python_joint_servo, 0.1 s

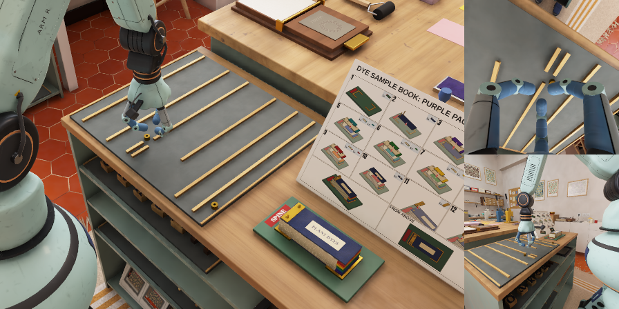R joints -18 33 122 -7 20 -64, 381 126 55, 0 -1 -100, 4 100 -1, 23, tips 0 -20 133, 17 9 132, -17 9 132. Torso joints 303. Base. Camera -174 -639 880, 53 48 -70, 70 -72 3
arm.servo_j([-0.311, 0.580, 2.123, -0.118, 0.344, -1.109])
arm.gripper.move(0.023)
arm.move_thumb(0.000, -0.020, 0.133)
arm.move_index(0.017, 0.009, 0.132)
arm.move_middle(-0.017, 0.009, 0.132)
torso.move(0.303)
base.move(0.000, 0.000, 0.000)

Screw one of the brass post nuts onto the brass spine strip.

arm.servo_j([-0.353, 0.614, 2.107, -0.124, 0.321, -1.060])
arm.move_thumb(0.000, -0.019, 0.133)
arm.move_middle(-0.016, 0.009, 0.132)
